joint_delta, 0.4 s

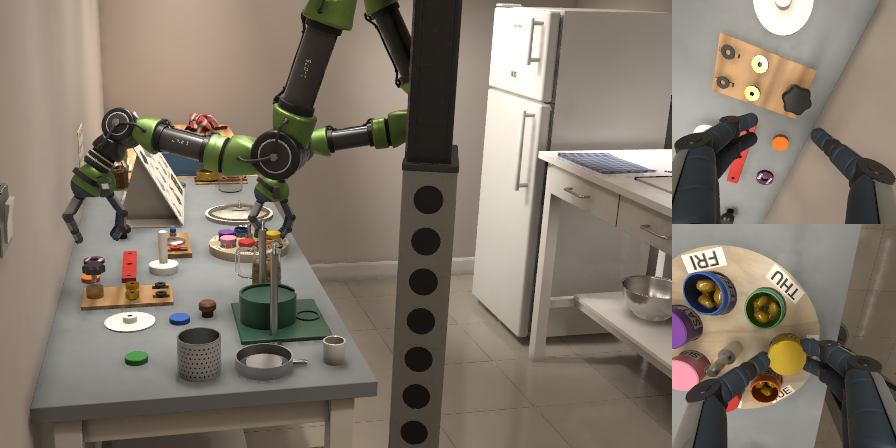R joints -2 -36 114 23 -44 142, 281 -184 46, 0 -1 -100, -88 -47 1, 31, tips 0 -23 143, 12 26 145, -12 26 146. L joints -5 10 91 -25 -71 -138, 578 221 141, -1 -2 -100, 82 58 -2, 58, tips 0 39 145, 12 -36 147, -12 -37 147. Torso joints 811. Base. Camera -129 1826 665, 12 -95 -28, -99 -13 3

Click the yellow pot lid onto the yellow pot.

R500495504503501498507t500496500i500504501m500504501 L500500502500499499501t500500500i500499500m500500500 B500500500
